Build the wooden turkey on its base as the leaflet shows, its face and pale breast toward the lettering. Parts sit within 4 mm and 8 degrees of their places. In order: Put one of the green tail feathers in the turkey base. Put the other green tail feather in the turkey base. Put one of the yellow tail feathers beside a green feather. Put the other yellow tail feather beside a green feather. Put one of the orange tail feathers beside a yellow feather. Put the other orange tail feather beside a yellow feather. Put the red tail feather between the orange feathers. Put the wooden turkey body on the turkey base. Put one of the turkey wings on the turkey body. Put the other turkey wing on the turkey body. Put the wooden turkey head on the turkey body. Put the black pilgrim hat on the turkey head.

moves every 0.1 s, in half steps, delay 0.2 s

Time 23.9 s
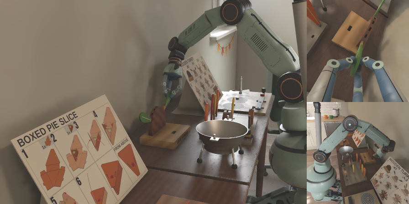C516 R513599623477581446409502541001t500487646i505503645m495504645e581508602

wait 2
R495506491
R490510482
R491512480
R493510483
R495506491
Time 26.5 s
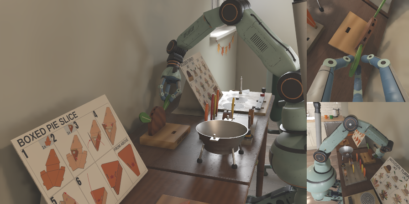C516 R511602619477581446409502541021t500481646i516509646m484509647e581507601

R547434531505500497500
R572440515515500490500
R593456494523498483500
R600468482526496481500
R605474479528496480500
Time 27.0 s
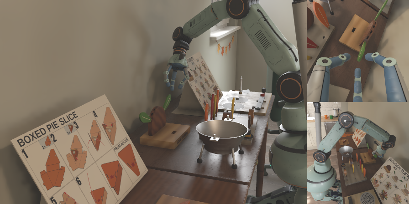C516 R525587626481586453409503542043t500470646i525515646m474515647e592497594

R607478478529494482500
R607482475527494483500
R606488473525494484500
R605492474526494486500
R604496473526494486500
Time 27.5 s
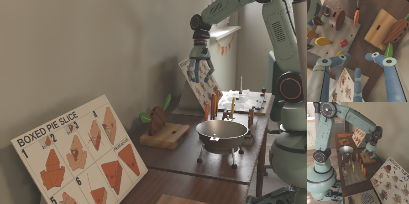C516 R554581620496597476408506539044t500470646i526515646m474515647e611484574

R600502470525494486500
R581518469517496489500
R559530470510496492500
R531532481
R511526491
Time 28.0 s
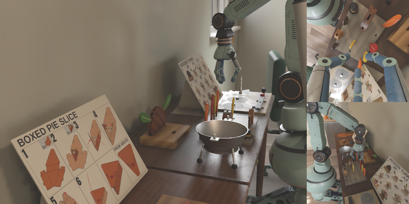C516 R579582613507600496407508537044t500470646i526515646m474515647e628482556

R504516498
hold
hold
hold
hold
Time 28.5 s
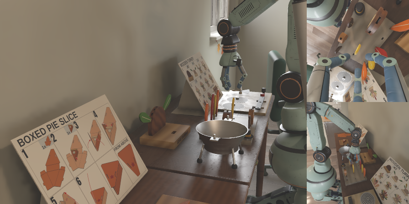C516 R582587611508600497407509536044t500470646i526515646m474515647e628482557

R502520499500502500500t500504500i496498500m505497500
R504540500
R503554501t500504500i496498500
R500562500t500504500i496497500m505497500
R500562500t500504500i496497500m505497500
R500560500t500504500i496497500m505497500
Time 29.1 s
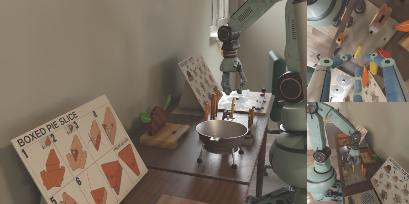C516 R583596611508600496407509537035t500474646i522513646m479512647e623482562

R500546500t500504500i496498500m505497500
R500528500t500504500i496498500m505497500
R501514497t500504500i496498500m505497500
Rt500504500i496498500m505497499
R500500500t500504500i496498500m505497499
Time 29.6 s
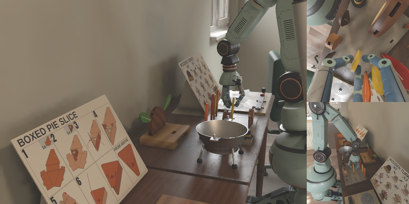C516 R583609611508600496407509537021t500481646i516509647m486508647e617483568

Rt500504500i496498500m505497500
Rt500504500i496497500m504498500
Rt500504500i496497500m504498500
R500496500t500499500i495497500m499500500
R498480501i495497500
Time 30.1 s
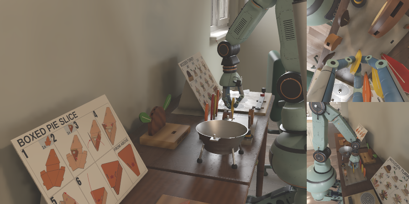C516 R583609611508600497407509537009t500486647i511507647m492505647e617483568

R498460501i494497499m499500499
R499434498t500506498i494497497m506496497
R496414497496502500500t500515493i485491489m517490489
R485406490489506504500t500522488i477486480m526485480
R471406481481510506500t500523486i475484477m527484477
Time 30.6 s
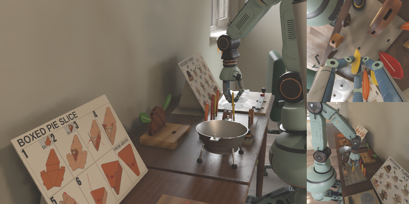C516 R583598611508600496407508537004t500485647i505504647m492505646e624482560

R451416486475510509500i475485478
R431430495473508513500t500522487m526485478
R417446507475506512500
R408458519475504514500
R403472526477502513500
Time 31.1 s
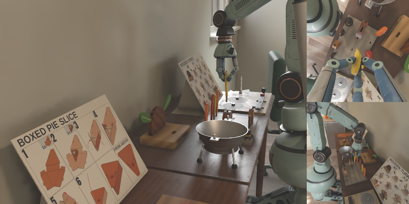C516 R570575608498597478410508543001t500487646i505503645m494504645e622482562

R401482527477502513500
R397492525478502514500
R396500523476500515500
R399510519473500517500
R400520517472500520500
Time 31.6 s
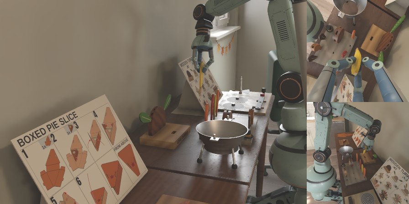C516 R543568614487590458410507543001t500487646i505503645m494504645e605487580

R403532519477500520500
R414542522483500514500
R431548520491500509500
R449548515
R468540504499502503500
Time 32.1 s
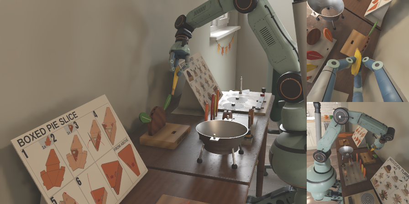C516 R517575619477577441409503540001t500488646i504503645m494504645e588500597

R486528496
R496514497
hold
R500502500
hold
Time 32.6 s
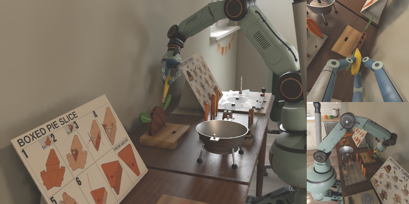C516 R511583619475577441409502541001t500488646i504503645m494504645e585503599

hold
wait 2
R497506495498500501500
R496514489
R496514489496500502500
R495510491
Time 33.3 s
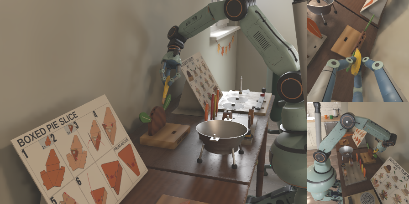C516 R511584618475576440409502541001t500488646i504503645m494504645e584504599

R497510495
R498510496
R495510496
R495508496
R498504496
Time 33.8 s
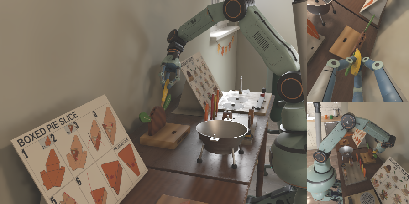C516 R510587616474575439409502541001t500488646i504503645m494504645e583504599

hold
R500500500
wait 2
R496508493
R493516488
R492518486
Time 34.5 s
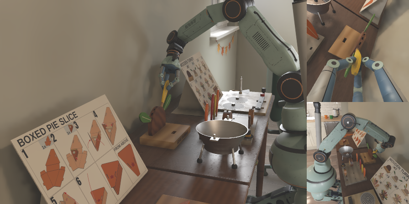C516 R510588616474575439409502541001t500488646i504503645m494504645e583505599

R493516488
R498510492
hold
hold
hold
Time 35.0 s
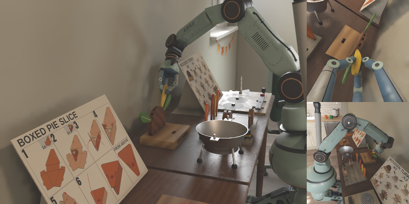C516 R508592613474575439409502541001t500488646i504503645m494504645e582505599

hold
Rt500511494i487492490m514492490
Rt500501500i499500500m501500500
Rt500498500i502501500m498501500
Rt500496500i503502500m497502500
Rt500494500i508504500m493503500
Rt500493500i508504500m493503500
Rt500497501i507503501m494503501
Rt500501501m496502501
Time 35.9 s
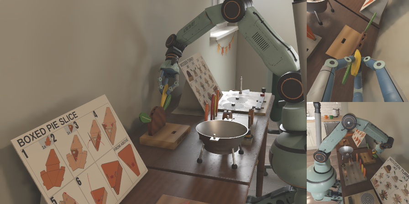C516 R508592613474575439409502541012t500482646i510507646m490507646e582505599

Rt500503500i502501500
hold
Ri501500500
hold
hold
R505484513t500488500i510506500m489506500
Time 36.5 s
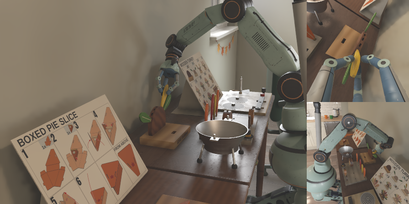C516 R508592613474575439409502541020t500482646i516509646m485509647e582505599

R511466528i510506500
R524450539m491505500
R540440544504500498500
R566448537513500495500
R589462524524500489500
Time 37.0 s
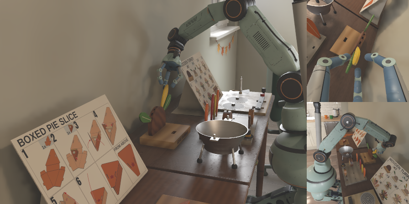C516 R514582621474576440409502541043t500470646i525515646m475515647e586503599

R599478514529500486500
R603490512533500486500
R603500509533498486500
R606506506533496486500
R602512503532494484500
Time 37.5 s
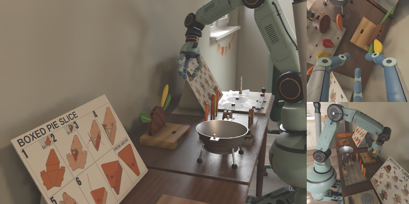C516 R540576626483591463409500542044t500470646i526515646m474515647e602489585

R595518498529494486500
R578530491521494488500
R552538487512496493500
R527536492
R509526495
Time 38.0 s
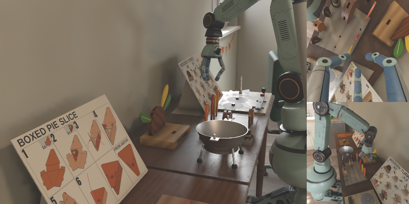C516 R563583625492598483407499538044t500470646i526515646m474515647e613484572

R502516499501500497500
hold
hold
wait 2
R504518498t500505500i496498500m505497500
R508538498
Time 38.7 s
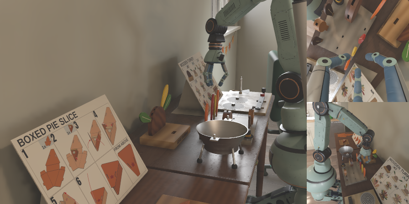C516 R565587625494598484407500537044t500470646i526515646m474515647e613484572

R506554499i496498500
R503564501t500505500i496497500m505497500
R500564500i496497500m505497500
R500558500t500505500i496497500
R500546500t500505500i496498500m505497500
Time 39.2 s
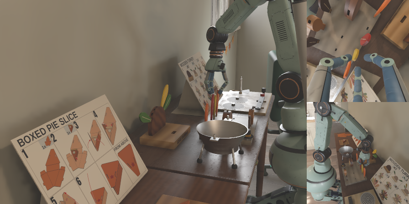C516 R566600625494598484407500537031t500477646i521512647m480512647e608486578

R500532500501500502500t500505500i496498500m505497500
R500514500t500505500i496498500m505497500
Rt500505500i496498500m505497500
R500500500t500505500i496497500m505497500
Rt500505500i496497500m505497500
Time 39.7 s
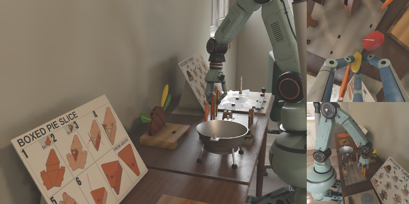C516 R566609625493598484407500537017t500484646i515509647m487508647e605488582

Rt500503500i495497500m505497499
Rt500499500i495497500m501499499
R500496500i495497499
R498478501i494496499
R496458500i495496499
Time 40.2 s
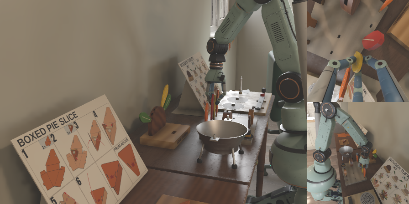C516 R566609625493598484407500537008t500486647i510506647m491506647e606487582

R477438496500498496500t500506497i495497497m505497497
R457430487499494489500t500515493i486492490m515491490
R438438466498492480500t500523487i478486481m524486482
R426450445500490475500t500524486i475484478m526484479
R420456434508490473500
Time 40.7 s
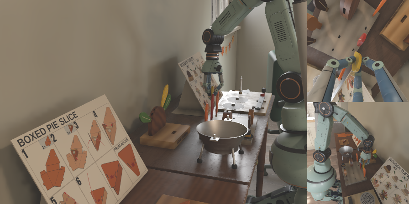C516 R559594623499599484406505535002t500487646i505504646m493505645e607486577

R420462430512492473500
R421468427519494476500
R419472428523496480500
R418474426526498486500
R419478428527500492500
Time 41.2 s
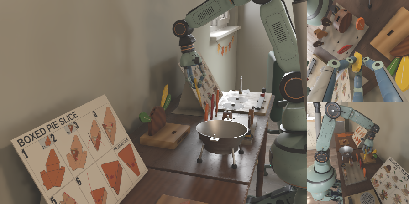C516 R538583605525597497408525530001t500488646i505504646m495504645e596490576

R417480429528502496500
R417480429528502501500
R421480427527502503500
R424480425526502506500
R426484424523504508500
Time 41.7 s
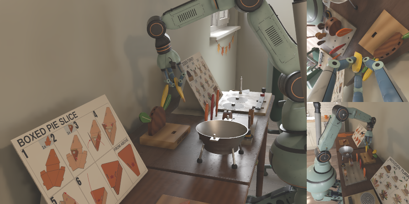C516 R516577586531593522409521537001t500488646i505504646m495504645e579498568

R425488422522504511500
R424500428520504512500
R422514438517504511500
R432530464510504506500
R450542491504502503500
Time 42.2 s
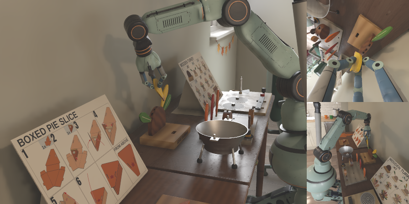C516 R494574565524588541410505543001t500488646i505504646m495504645e562513554

R473540506
R490530508
R498514505
hold
R501500502
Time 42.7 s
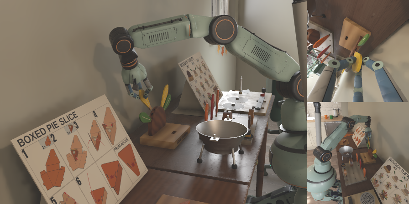C516 R485583563523587543410502544001t500488646i505504646m495504645e556522553

hold
hold
hold
hold
R502506504498500501500
R503514505496500500500
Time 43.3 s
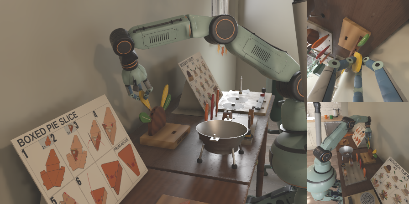C516 R485583564523587543410502544001t500488646i505504646m495504645e556521553

R504516507494500501500
R503512505496500500500
R503508505497500499500
R503508505
R502506508
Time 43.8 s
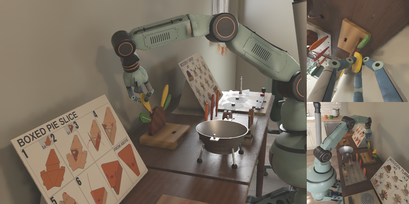C516 R486586565523589540410503544001t500488646i505504646m495504645e557520555

R502506508
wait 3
R500500500
hold
hold
R504508507
R505516513
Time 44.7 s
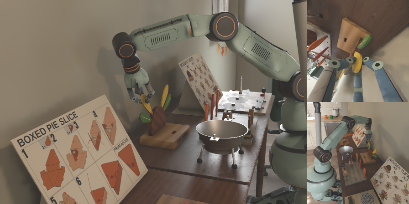C516 R487588566523589540410503544001t500488646i505504646m495504645e557519555

R506518515
R505516513
R505510509
hold
Rm524485480
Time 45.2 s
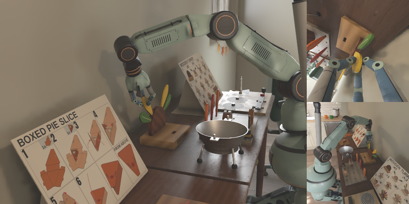C516 R488591569523589540410503544001t500488646i505504645m495504645e558518557

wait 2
Rt500512494i486491490m513492491
Rt500499500i499500500m501500500
Rt500498500i502501500m498501500
Rt500496500i503502500m497502500
Rt500494500i508504500m493503500
Rt500494500i508504500m493503501
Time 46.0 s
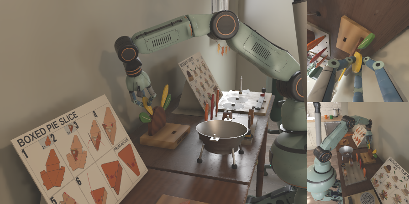C516 R488592570523589540410503544006t500485647i507505646m493506645e558518557

Rt500497500m493503501
Rt500501500
hold
hold
R495482491t500489500i511506500m489506500
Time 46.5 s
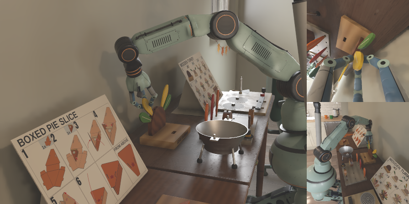C516 R488592570523589540410503544020t500481647i515509646m485509646e558518557

R491462484
R492440477
R500426475m496502501
R527424487497498499500
R555432509494498501500
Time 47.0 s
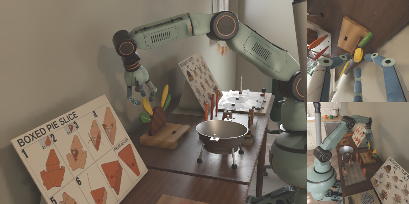C516 R487582566523589540410503544042t500471647i525515646m475515646e558518555

R577456528488496502500
R588482540485496502500
R594498542482498501500
R595506539481498503500
R595512536480498504500
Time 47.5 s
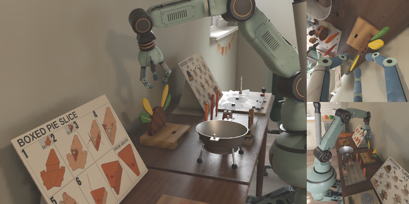C516 R505570571520593532409506541044t500470647i526515646m474515647e580497563

R595514536480498504500
R595516536478498510500
R595520535477500513500
R594524533477500517500
R584530529478500519500
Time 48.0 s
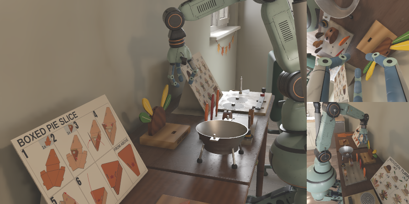C516 R531574580512598513408506538044t500470647i526515646m474515647e609485570

R561540515486500512500
R539546504494500506500
R518540499
R506526499
R502512499
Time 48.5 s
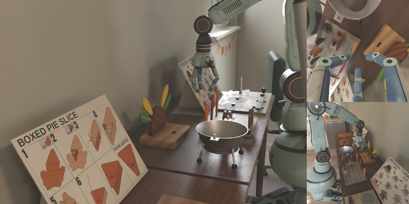C516 R548584585500600500407500537044t500470647i526515646m474515647e623482567

R500504500
hold
hold
hold
R504516498501500502500t500505500i497498501m505497500
R507536496
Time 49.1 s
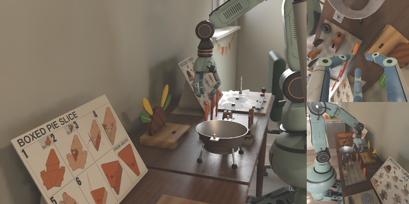C516 R548587584500600500407500537044t500470647i526515646m474515647e623482568

R505552497t500505500i496497500m505497499
R502560499t500505500i495497500m505497500
R500560500t500505500i495497500m505497500
R500556500t500505500i495497500
R500542500t500505500i495497500m505497500
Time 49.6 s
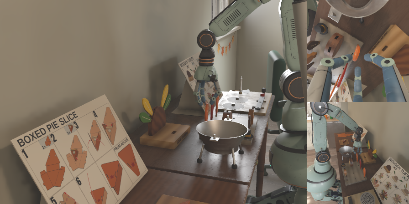C516 R549599584500600500407500537031t500477647i521512647m480512647e616483569

R500528500t500505500i495497500m505497500
R500514500t500505500i495497500m505497500
Rt500505500i495497500m505497500
Rt500505500i495497500m505497500
Rt500505500i495497499m505497499
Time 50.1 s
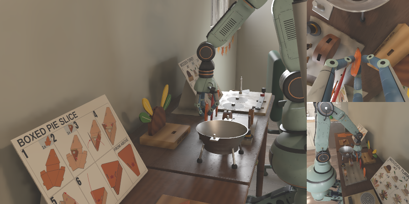C516 R549608584500600500407500537015t500485647i514508647m487508647e611484570

Rt500500499i494497499m501499499
Rt500499499i494496499
R500498500
R498480501t500502499i499499499m502499499
R494460501t500512495i490494493m512493493
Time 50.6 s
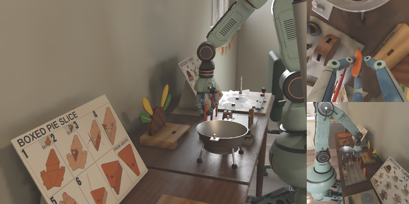C516 R549607584500600500407500537008t500486647i508505647m490506647e611484570

R476444506t500520490i481488485m522487485
R456432508502500499500t500524485i475484478m526484479
R438430504504498495500t500522486m523484481
R425434496509498491500i475484479m524485480
R419442485513498486500t500521487
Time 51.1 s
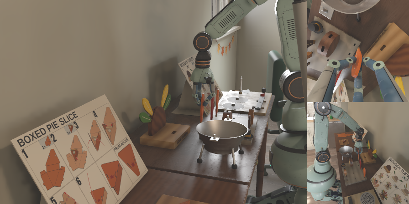C516 R542593585500600501407500537001t500489646i505505645m495505645e613484570

R416446476517498486500
R416450471521500488500
R413454470522504490500
R412458473519506494500
R410460474519506497500
